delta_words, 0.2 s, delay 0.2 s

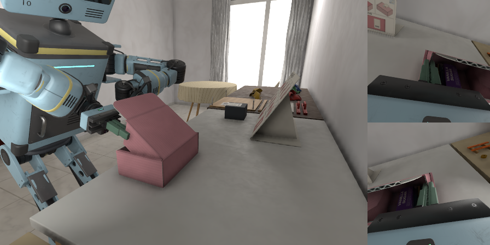R -160 200 541, 83 36 -42, -46 2 -89, 2. L -63 200 735, 84 36 -41, -43 -2 -90, 2. Base. Camera 331, 0 30 96, 100 0 0

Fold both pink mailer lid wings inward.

R left 7 down 22 away 5 tipnear 5 tipright 9 close 2 L left 7 down 22 away 3 tipnear 4 tipright 9 close 2 B500500500
